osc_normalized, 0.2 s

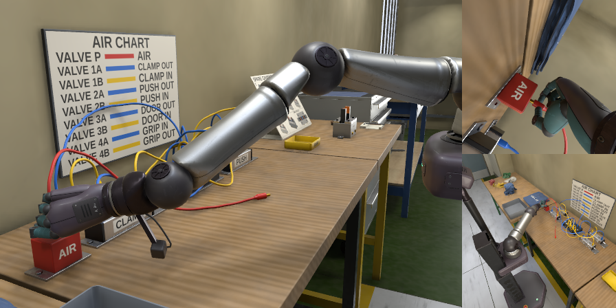R 725 520 84, 94 -23 -25, 22 97 -8, 2, tips 17 34 106, 18 58 108, 6 45 63, -10 43 56, -22 42 51. Base. Camera 126 967 366, 45 -86 -24, -89 -46 -2

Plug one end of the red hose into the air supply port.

[-0.002, -0.014, -0.040, 0.000, 0.000, 0.000, 1.00, 0.000, 0.007, -0.003, 0.006, -0.012, -0.006, 0.000, 0.000, 0.000, 0.000, 0.000, 0.000, 0.000, 0.000, 0.000, 0.000, 0.000, 0.000]
